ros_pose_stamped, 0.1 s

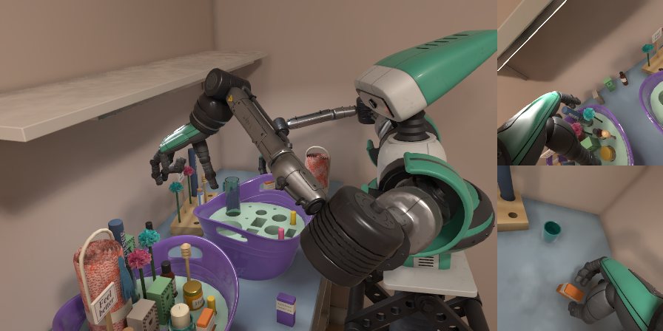R 498 -420 93, -18 16 -97, 72 -65 -24, 36, tips 15 21 124, 24 72 125, 7 72 125, -10 40 66, -21 39 59. L 479 276 379, 0 0 -100, -100 0 0, 96, tips 15 12 123, 24 -105 124, 6 -106 125, -10 -40 66, -22 -39 60. Base. Camera 135 889 684, 30 -88 -37, -95 -32 -2
right_pose: {position: {x: 0.4979, y: -0.4197, z: 0.0931}, orientation: {x: -0.906, y: -0.404, z: 0.048, w: 0.112}}
right_gripper: {position: 0.0356}
right_thumb: {thumb_x: 0.0151, thumb_y: 0.0214, thumb_z: 0.1244}
right_index: {index_x: 0.0237, index_y: 0.0717, index_z: 0.1249}
right_middle: {middle_x: 0.0067, middle_y: 0.0723, middle_z: 0.1249}
right_ring: {ring_x: -0.0098, ring_y: 0.0399, ring_z: 0.0660}
right_little: {little_x: -0.0212, little_y: 0.0391, little_z: 0.0594}
left_pose: {position: {x: 0.4795, y: 0.2760, z: 0.3791}, orientation: {x: 0.707, y: -0.707, z: 0.000, w: 0.000}}
left_gripper: {position: 0.0960}
left_thumb: {thumb_x: 0.0151, thumb_y: 0.0123, thumb_z: 0.1230}
left_index: {index_x: 0.0239, index_y: -0.1054, index_z: 0.1243}
left_middle: {middle_x: 0.0059, middle_y: -0.1062, middle_z: 0.1253}
left_ring: {ring_x: -0.0099, ring_y: -0.0400, ring_z: 0.0663}
left_little: {little_x: -0.0215, little_y: -0.0388, little_z: 0.0600}
base: {forward: 0.0000, left: 0.0000, turn_left: 0.000}

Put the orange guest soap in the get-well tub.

right_pose: {position: {x: 0.4981, y: -0.4198, z: 0.0717}, orientation: {x: -0.905, y: -0.409, z: 0.049, w: 0.112}}
right_gripper: {position: 0.0291}
right_thumb: {thumb_x: 0.0151, thumb_y: 0.0264, thumb_z: 0.1244}
right_index: {index_x: 0.0237, index_y: 0.0687, index_z: 0.1249}
right_middle: {middle_x: 0.0067, middle_y: 0.0683, middle_z: 0.1249}
right_ring: {ring_x: -0.0098, ring_y: 0.0398, ring_z: 0.0659}
right_little: {little_x: -0.0209, little_y: 0.0391, little_z: 0.0594}
left_pose: {position: {x: 0.4796, y: 0.2760, z: 0.3791}, orientation: {x: 0.707, y: -0.707, z: 0.000, w: 0.000}}
left_thumb: {thumb_x: 0.0151, thumb_y: 0.0120, thumb_z: 0.1231}
left_index: {index_x: 0.0235, index_y: -0.1055, index_z: 0.1243}
left_middle: {middle_x: 0.0055, middle_y: -0.1062, middle_z: 0.1253}
left_ring: {ring_x: -0.0097, ring_y: -0.0401, ring_z: 0.0670}
left_little: {little_x: -0.0213, little_y: -0.0388, little_z: 0.0598}
base: {forward: 0.0001, left: 0.0001, turn_left: 0.000}
